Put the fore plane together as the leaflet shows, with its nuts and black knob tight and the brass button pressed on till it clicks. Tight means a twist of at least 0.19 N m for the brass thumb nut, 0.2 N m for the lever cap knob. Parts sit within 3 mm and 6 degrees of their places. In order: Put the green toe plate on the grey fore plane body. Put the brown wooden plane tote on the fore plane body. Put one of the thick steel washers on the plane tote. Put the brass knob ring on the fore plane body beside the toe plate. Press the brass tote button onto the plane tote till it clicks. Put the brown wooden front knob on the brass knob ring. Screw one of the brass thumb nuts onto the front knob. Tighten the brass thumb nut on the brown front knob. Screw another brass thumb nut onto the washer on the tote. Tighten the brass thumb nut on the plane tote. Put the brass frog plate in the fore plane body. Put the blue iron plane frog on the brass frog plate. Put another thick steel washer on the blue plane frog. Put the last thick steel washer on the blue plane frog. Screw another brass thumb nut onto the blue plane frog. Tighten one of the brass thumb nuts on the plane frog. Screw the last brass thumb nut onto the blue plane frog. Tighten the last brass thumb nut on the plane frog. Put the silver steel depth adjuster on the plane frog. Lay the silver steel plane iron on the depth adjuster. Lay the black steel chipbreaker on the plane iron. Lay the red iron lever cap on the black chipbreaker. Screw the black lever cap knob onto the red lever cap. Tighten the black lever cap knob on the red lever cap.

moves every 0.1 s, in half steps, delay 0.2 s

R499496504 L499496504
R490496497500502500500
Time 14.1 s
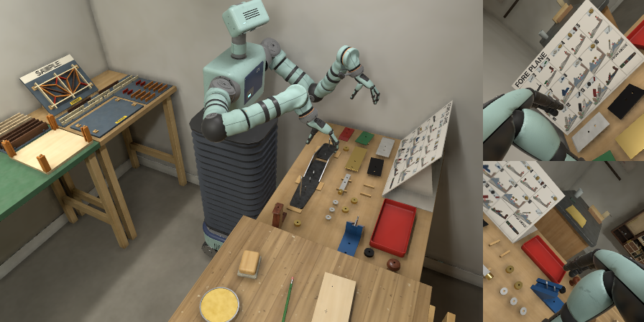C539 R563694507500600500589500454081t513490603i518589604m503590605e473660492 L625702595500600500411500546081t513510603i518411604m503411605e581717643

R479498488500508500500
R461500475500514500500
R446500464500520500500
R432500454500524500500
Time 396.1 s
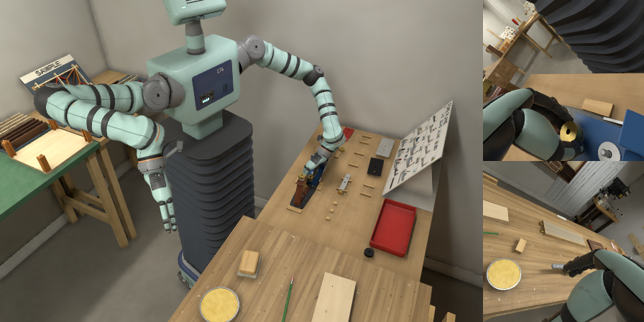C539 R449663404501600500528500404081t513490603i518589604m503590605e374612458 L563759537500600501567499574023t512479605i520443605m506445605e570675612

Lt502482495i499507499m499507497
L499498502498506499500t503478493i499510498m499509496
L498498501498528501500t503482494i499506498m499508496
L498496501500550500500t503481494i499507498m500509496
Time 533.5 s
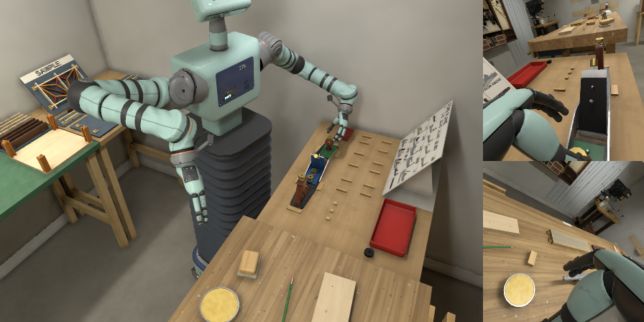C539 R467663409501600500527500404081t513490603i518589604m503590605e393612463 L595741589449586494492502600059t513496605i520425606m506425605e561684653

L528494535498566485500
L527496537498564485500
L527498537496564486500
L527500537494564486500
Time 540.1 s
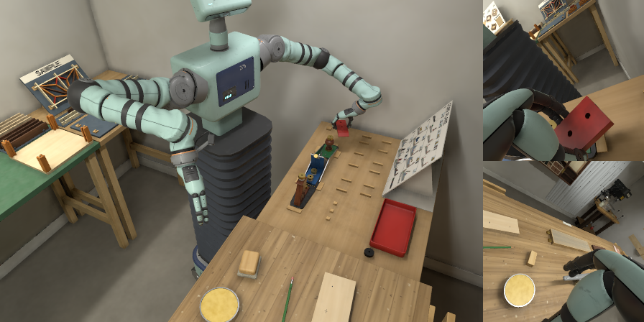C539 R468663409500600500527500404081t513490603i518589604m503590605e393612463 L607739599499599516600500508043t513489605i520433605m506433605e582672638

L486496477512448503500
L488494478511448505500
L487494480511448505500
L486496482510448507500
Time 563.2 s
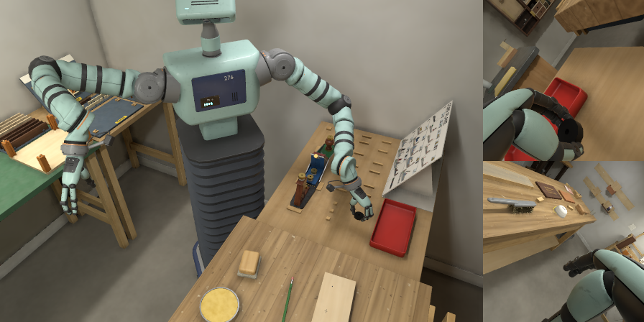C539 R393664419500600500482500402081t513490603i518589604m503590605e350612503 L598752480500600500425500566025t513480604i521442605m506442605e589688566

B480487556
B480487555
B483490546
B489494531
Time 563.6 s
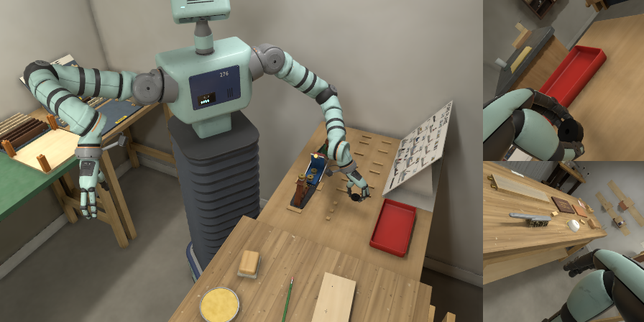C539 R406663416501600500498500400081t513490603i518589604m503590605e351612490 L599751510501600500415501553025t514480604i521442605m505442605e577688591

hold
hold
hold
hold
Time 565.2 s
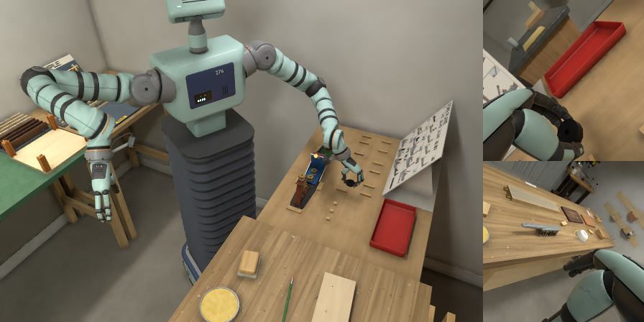C539 R410663414501600500502500400081t513490603i518589604m503590605e353612486 L598748521492600499408493539025t513480604i520442605m505442605e572687602

L485474583496454530500
L482480593493450533500
L479488596488450534500
L479494598487450532500
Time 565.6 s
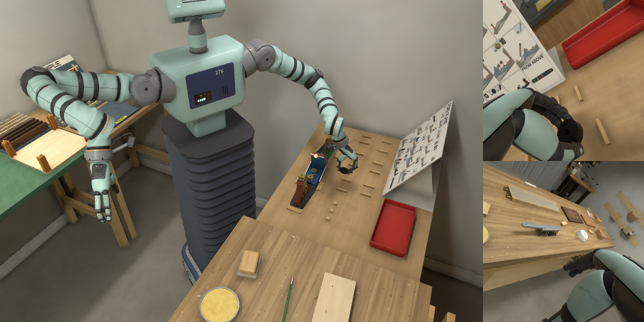C539 R410664414501600500502500400081t513490603i518589604m503590605e353612485 L594744536474596489404475511025t513480604i520442605m505442605e571681616

L478498600483450531500
L479502598480450528500
L478506592480454526500
L480508579481460522500
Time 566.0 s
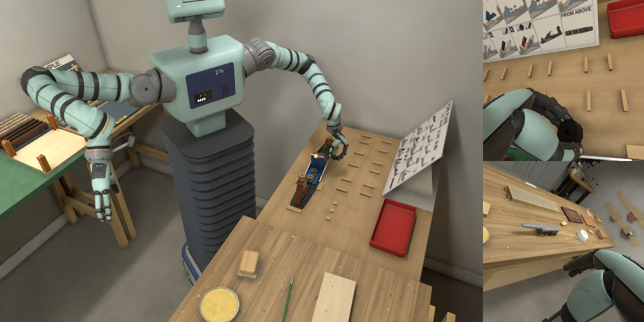C539 R410663414501600500502500400081t513490603i518589604m503590605e353612485 L589744557462585464414453481025t513480604i520442605m505442605e562673636

L481508565483464516500
L483510551485470510500
L486512535487478509500
L487512515492488506500
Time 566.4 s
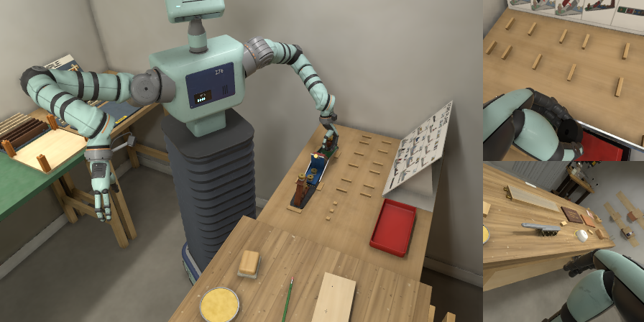C539 R410663414501600500502500400081t513490603i518589604m503590605e353612486 L584746571465574442428439466025t512480604i520442605m505442605e550669648

L492510500
L497506497500498500500
hold
hold
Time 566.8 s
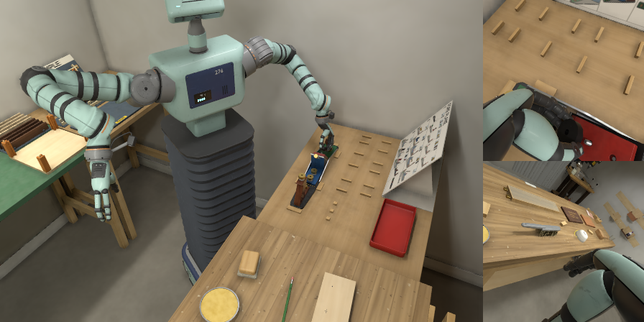C539 R410663414501600500502500400081t513490603i518589604m503590605e353612485 L582748572467570437432436465025t512480604i520442605m505442605e546671649

hold
L496492493
L492486485
L492490485
L496498491
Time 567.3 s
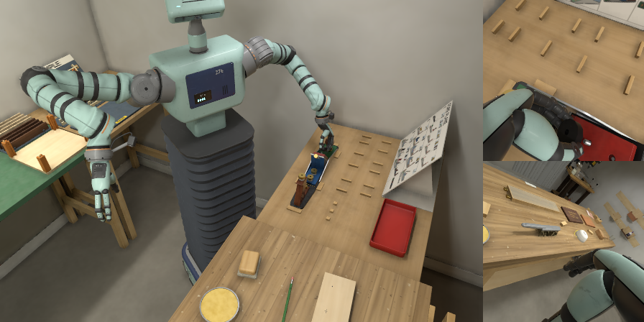C539 R410663414501600500502500400081t513490603i518589604m503590605e353612485 L582747571467571437432436464025t512480604i520442605m505442605e546671649

L499502496
hold
hold
hold
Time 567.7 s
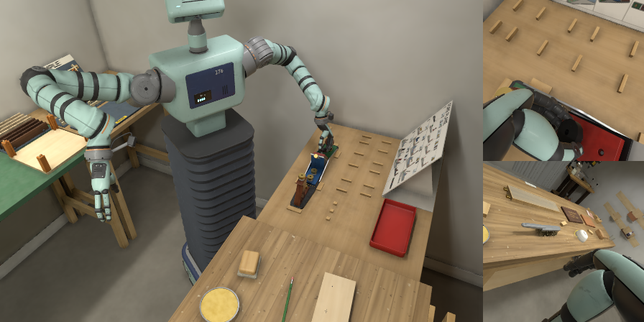C539 R410663414501600500502500400081t513490603i518589604m503590605e353612485 L581747570467571437432436464025t512480604i520442605m505442605e547672649

L498498499
L497500497
L497502495
L497502495
L497504495
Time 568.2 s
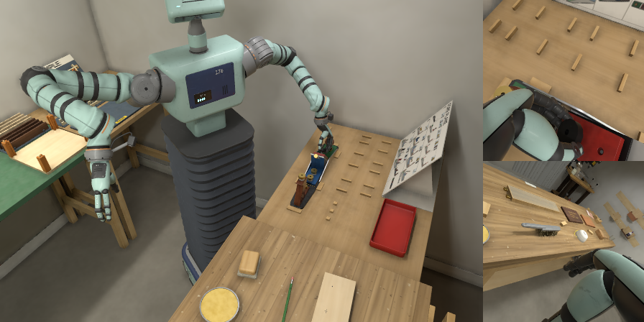C539 R410663414501600500502500400081t513490603i518589604m503590605e353612485 L581748569467571437432436465025t512480604i520442605m505442605e546673648

L497504495
hold
hold
L500500500
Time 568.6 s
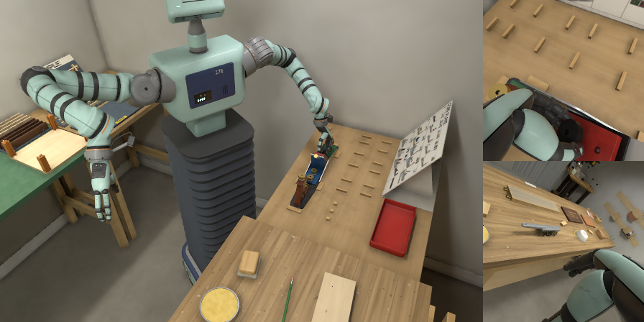C539 R410663414501600500502500400081t513490603i518589604m503590605e353612485 L580749568467571437432436465025t513480604i520442605m505443605e546674648

L499502498
hold
hold
hold
hold
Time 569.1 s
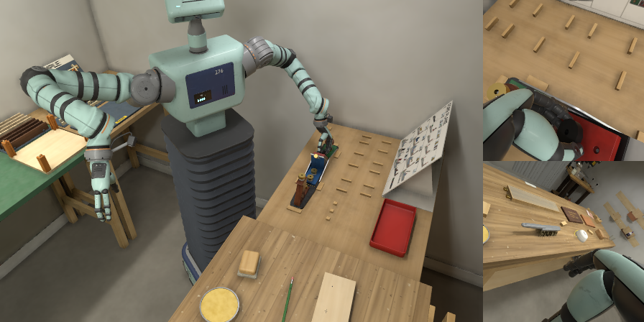C539 R410663414501600500502500400081t513490603i518589604m503590605e353612485 L580749568467571437432436465025t513481604i520443605m505443604e546674648

Le470534498
Le440564493
Le428576482
Le425578470
Le426578460
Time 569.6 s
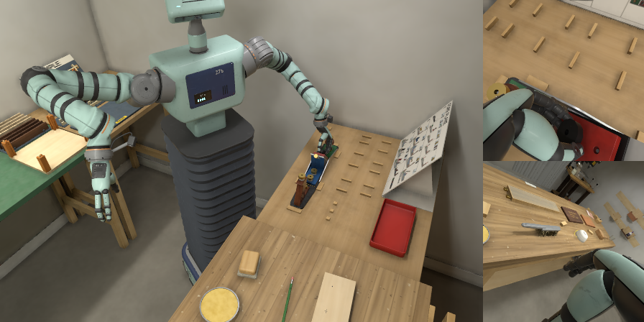C539 R410663414501600500502500400081t513490603i518589604m503590605e353612485 L580749568467570437432436465025t513481604i520443605m505443604e536685646

Le429574451
Le434570440
Le440562433
Le462540452
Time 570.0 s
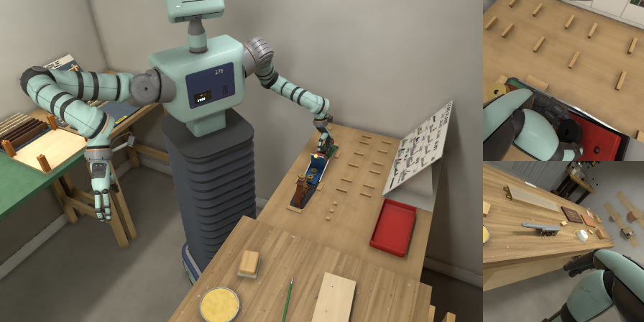C539 R410663414501600500502500400081t513490603i518589604m503590605e353612485 L580749568467570437432436465025t513481604i520443605m505443604e521701635

hold
hold
L498502499487530473500
L498502499471560448500
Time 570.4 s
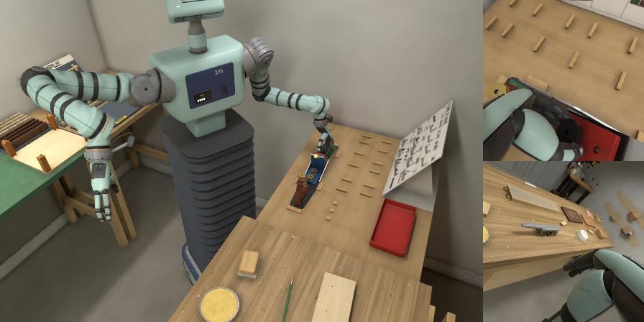C539 R410663414501600500502500400081t513490603i518589604m503590605e353612485 L580749568467570437432436465025t513480604i520443605m505443604e517706629

L498500499467568439500m501506499
L498500499466568438500e473484521
L499502498466570438500
L499502498466570438500e505502497
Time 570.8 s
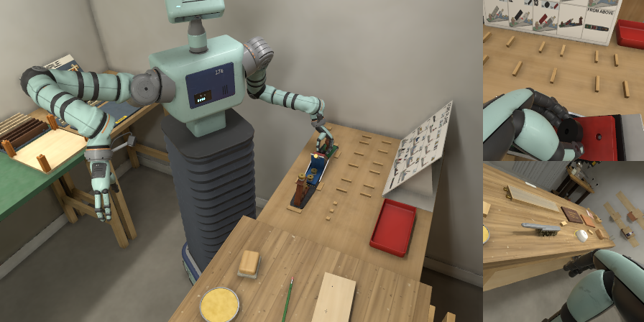C539 R410663414501600500502500400081t513490603i518589604m503590605e353612485 L580749568466571438407464510025t513480604i520442605m505442605e509702635

L498502499466568438500
L499502498466568438500
L499500498466570438500
L499500498468566443500t500488497i498509498m500506498
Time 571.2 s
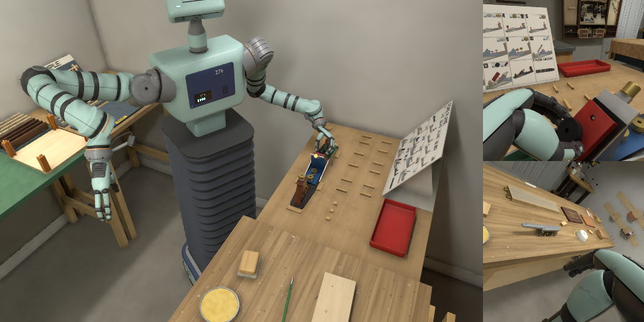C539 R410663414501600500502500400081t513490603i518589604m503590605e353612485 L580749568467571438426522564025t514479604i520441605m506442605e513704632

L501500498481540465500t501496499i500503499m500502499
L498502499498508493500t501500500i500499500m500499500
L498502499517470528500t500501500i500499500e466498509
L498500499530440554500t499502500i500498500m500498500
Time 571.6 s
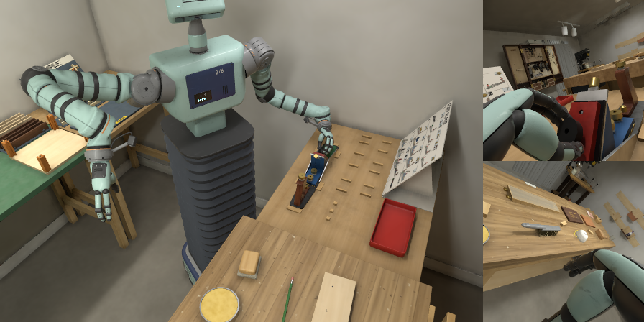C539 R410663414501600500502500400081t513490603i518589604m503590605e353612485 L580749568467571437456547576027t514480604i521440605m506441605e520706628

L498498499536426564500t500503500i500498500m500498500
L499498502538422565500t501504500i500496500m500496500e465468544
L499496502536424562500t500503500m500496500
L501496498534426562500t500502500i500499500m500496500e495492511
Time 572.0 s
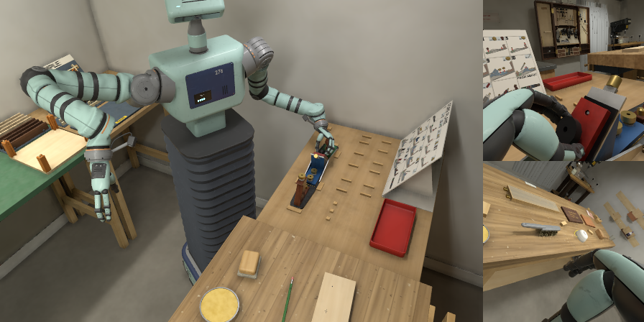C539 R410663414501600500502500400081t513490603i518589604m503590605e353612485 L580750568466571439412499548033t513483604i521437605m506438605e511701635

L502496499534426562500m500499500
L504496499536422564500
L504498499538422565500t499501500i499500500
L504498499539424567500t499498500i499502500m500503500
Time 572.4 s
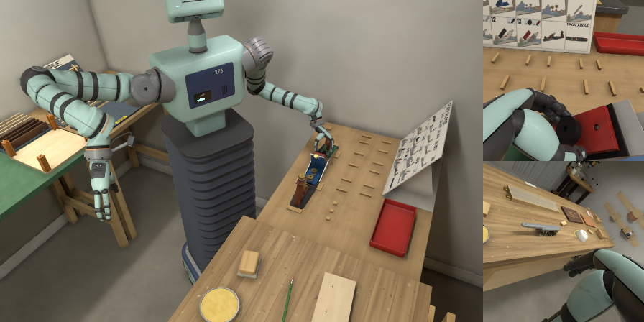C539 R410663414501600500502500400081t513490603i518589604m503590605e353612485 L579749568467570437415449489037t513485604i521436605m506435605e513702635

L502498501537424567500t499496500i499505500m500505500
L502498501536428562500i500505500m500505500
L502498501525454543500t500496500i500505500m500505500
L504496501510486515500t501501500i500504500m500505500e527496491
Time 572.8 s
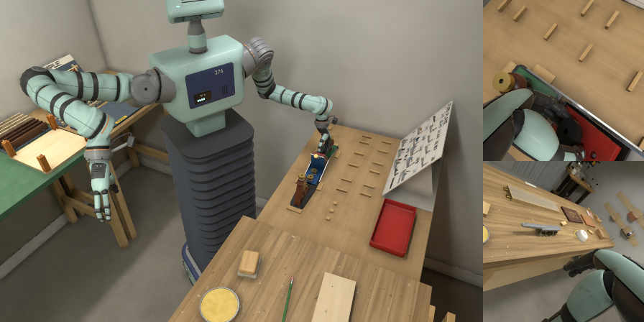C539 R410663414501600500502500400081t513490603i518589604m503590605e353612485 L580750568468571437470429436031t512483604i520440605m506439605e530703630

L501496502489526480500i500505500m500506500
L498498501472560451500i500505500m500501500
L498498499466574436500t500497500i500501500m500502499
L498496499463578433500t500490499i500503499m500504498
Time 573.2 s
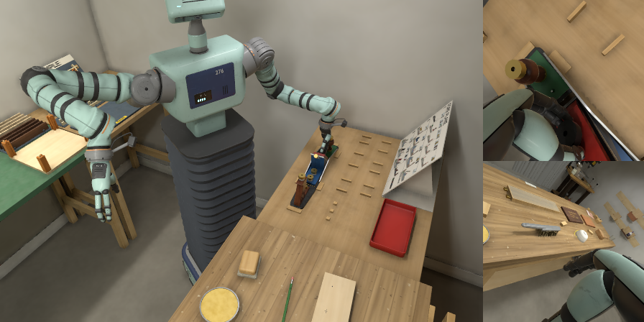C539 R410663414500600500502500400081t513490603i518589604m503590605e353612485 L580750568467571437461430441029t513485604i520443605m506443606e525704630

L498496499461578433500t500484497i499507498m499508497
L499498498461578433500t500483496i499510497m499510496
L498498499461576433500i498511497e478480525
L499498502462574435500t501485496i498512496m500511496
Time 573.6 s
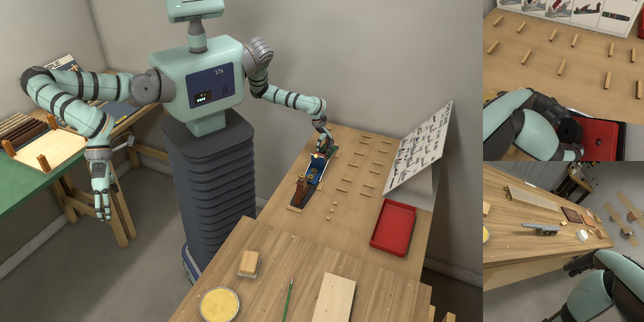C539 R410663414501600500502500400081t513490603i518589604m503590605e353612486 L580750568466571438411455497026t513481604i520442606m505443606e511701636

L499498502463574433500e507508490
L501498502463574433500i499513497
L501496502461576433500
L499496502460574435500t500487497i499511497m500509497
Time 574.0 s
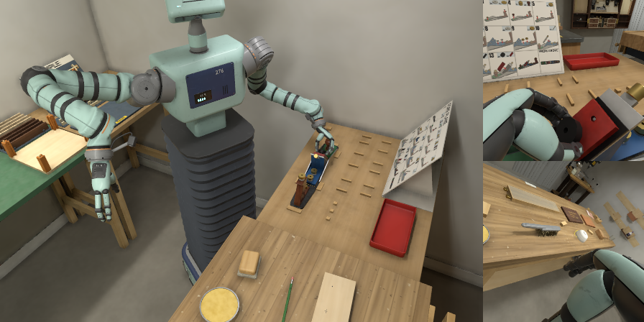C539 R410663414501600500502500400081t513490603i518589604m503590605e353612485 L580750568466572439417508555024t513480604i520442605m505444605e513702634

L501496502473550455500t500495499i499505499m500504499
L501496502491516487500t501500500i499500500m500500499
L499496504510476522500t500501500i499499500m500499500
L497498503528442549500t500502500i499498500m500498500e446488528
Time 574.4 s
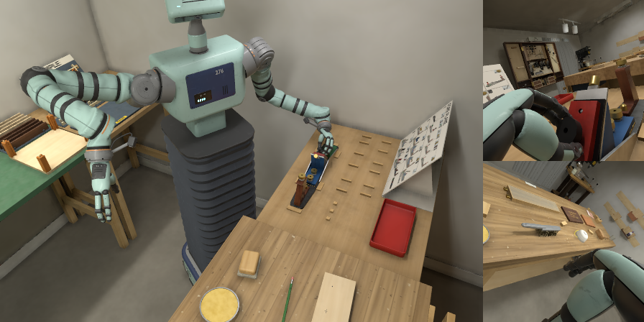C539 R411664414501600500502500400081t513490603i518589604m503590605e353612485 L580750567467571438458548577026t513480604i521441606m505443606e521705629

L498498501536426564500t500502500i500498500m500498500
L499496502537424567500t501505500i500496499m500496499e471464550
L500496500534424564500
L501496496533424561500t500502500i499498499e497486518
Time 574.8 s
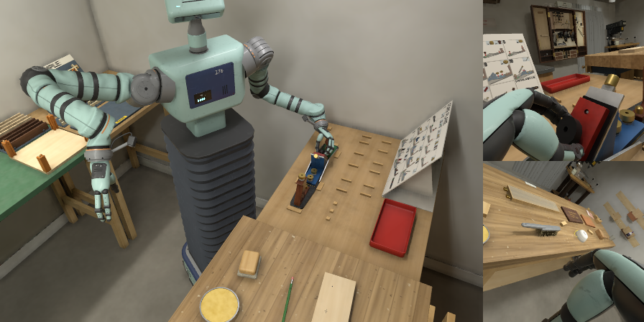C539 R410663414501600500502500400081t513490603i518589604m503590605e353612485 L579750568466572439418509556031t512482604i520438606m505439606e513700637

L503496497534424564500m500497500
L504498499536422564500m500498500
L504496499538424565500
L502496501538424565500t500499500m500501500e568514467
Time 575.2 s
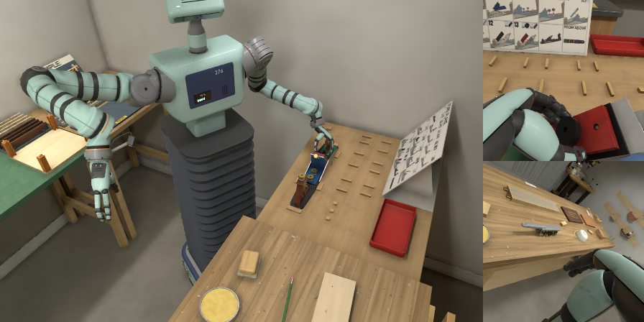C539 R410663414501600500502500400081t513490603i518589604m503590605e353612486 L580750568467570437413451491037t513485604i520435605m505436605e514700638

L502498501538424565500t500495500i500504500m500504500
L502498499537426567500
L502498499528448547500t500501500m500504500
L504496501513480520500i500504500m500504500
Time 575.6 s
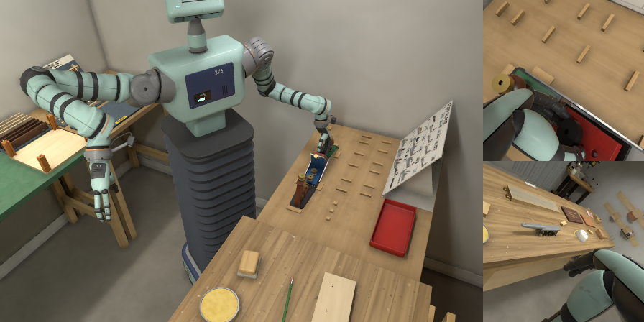C539 R410663414501600500502500400081t513490603i518589604m503590605e353612485 L580750568468571437467429438032t512483604i520438605m505438605e531701632

L500498500493518488500m500504500
L498498499475554456500i500504500m500504500
L496496501466574438500i500503500m500504500
L496496501463578433500i500503500m500505500
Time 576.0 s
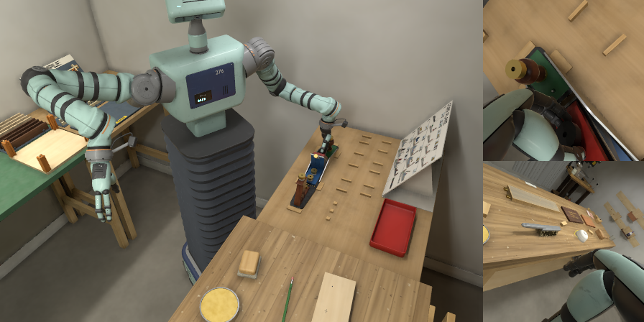C539 R411663414500600500502500400081t513490603i518589604m503590605e353612485 L580750568467571438464430438031t512485604i520441605m505442605e528702632

L498496499461578433500i500503500m500499500
L501498498459578432500t500494500i500501500m500502499
L501498498461576433500t501488499i499505499m500505498e471480527
L500498500464572436500t501482497i499509498m500509497
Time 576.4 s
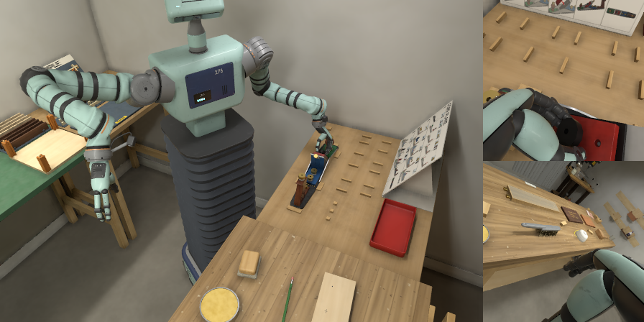C539 R410663414501600500502500400081t513490603i518589604m503590605e353612486 L580750568466571438412452494031t513485604i520442605m505443606e514699638

L500496500464570436500e502504494
L499496502462572435500t501484496i499511497m500511496
L500496500461576433500i499512497
L500496500461578433500
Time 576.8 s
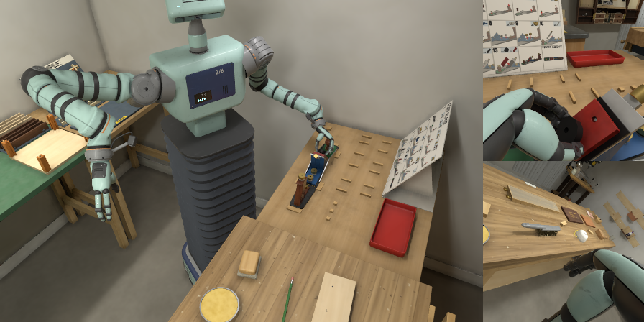C539 R410663414501600500502500400081t513490603i518589604m503590605e353612486 L580750568466572439414503552024t513480604i520441606m505444605e514700637

L500496500469558448500t500493498i499506499m500506498
L499496502486524477500t501500500i500499500m499500500
Lt500501500i500498500m500498500
Lt500501500i500498500m500498500
